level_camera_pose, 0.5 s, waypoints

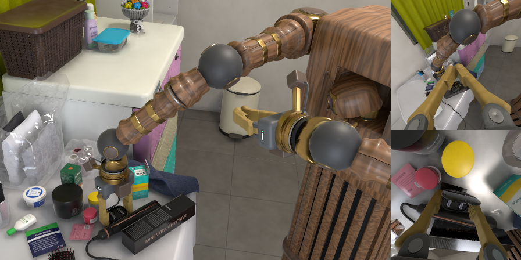R -149 740 781, 0 100 0, 74 0 68, 52. L 113 370 663, -52 26 81, 84 0 54, 0. Camera 759, 4 52 85, 100 -7 0
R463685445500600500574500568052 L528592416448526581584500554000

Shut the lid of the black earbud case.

R463671446500600500566500575040
